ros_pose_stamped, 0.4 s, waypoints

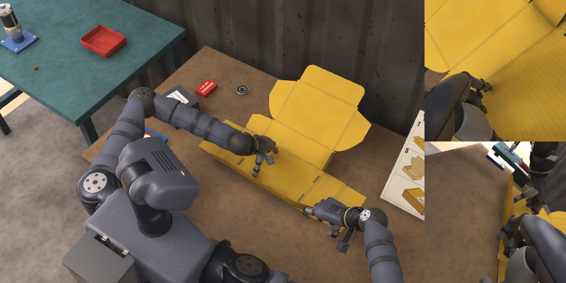R 423 -236 26, 3 24 -97, 11 96 24, 42, tips 15 8 117, 15 85 118, 6 44 74, -10 40 66, -21 39 59. L 548 22 13, 0 -1 -100, -100 8 0, 69, tips 15 10 124, 15 -105 124, 7 -43 74, -9 -40 66, -21 -39 59. Base. Camera -309 -531 1370, 47 43 -77, 58 -81 -9
right_pose: {position: {x: 0.4225, y: -0.2361, z: 0.0263}, orientation: {x: 0.058, y: 0.991, z: 0.120, w: 0.008}}
right_gripper: {position: 0.0419}
right_thumb: {thumb_x: 0.0150, thumb_y: 0.0078, thumb_z: 0.1168}
right_index: {index_x: 0.0151, index_y: 0.0855, index_z: 0.1184}
right_middle: {middle_x: 0.0057, middle_y: 0.0439, middle_z: 0.0740}
right_ring: {ring_x: -0.0103, ring_y: 0.0401, ring_z: 0.0662}
right_little: {little_x: -0.0211, little_y: 0.0389, little_z: 0.0594}
left_pose: {position: {x: 0.5478, y: 0.0222, z: 0.0128}, orientation: {x: 0.677, y: -0.736, z: 0.004, w: 0.002}}
left_gripper: {position: 0.0692}
left_thumb: {thumb_x: 0.0150, thumb_y: 0.0099, thumb_z: 0.1237}
left_index: {index_x: 0.0154, index_y: -0.1053, index_z: 0.1238}
left_middle: {middle_x: 0.0065, middle_y: -0.0433, middle_z: 0.0744}
left_ring: {ring_x: -0.0095, ring_y: -0.0398, ring_z: 0.0660}
left_little: {little_x: -0.0212, little_y: -0.0388, little_z: 0.0595}
base: {forward: 0.0000, left: 0.0000, turn_left: 0.000}

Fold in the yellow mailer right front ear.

right_pose: {position: {x: 0.4824, y: -0.2289, z: 0.0302}, orientation: {x: 0.058, y: 0.991, z: 0.121, w: 0.007}}
right_gripper: {position: 0.0420}
right_thumb: {thumb_x: 0.0144, thumb_y: 0.0080, thumb_z: 0.1171}
right_index: {index_x: 0.0153, index_y: 0.0861, index_z: 0.1179}
right_middle: {middle_x: 0.0060, middle_y: 0.0442, middle_z: 0.0747}
right_ring: {ring_x: -0.0104, ring_y: 0.0402, ring_z: 0.0662}
right_little: {little_x: -0.0212, little_y: 0.0388, little_z: 0.0594}
left_pose: {position: {x: 0.5483, y: 0.0231, z: -0.0060}, orientation: {x: 0.680, y: -0.733, z: 0.012, w: -0.011}}
left_gripper: {position: 0.0544}
left_thumb: {thumb_x: 0.0248, thumb_y: -0.0067, thumb_z: 0.1274}
left_index: {index_x: 0.0160, index_y: -0.1104, index_z: 0.1211}
left_middle: {middle_x: 0.0065, middle_y: -0.0433, middle_z: 0.0745}
left_ring: {ring_x: -0.0095, ring_y: -0.0399, ring_z: 0.0661}
left_little: {little_x: -0.0210, little_y: -0.0388, little_z: 0.0596}
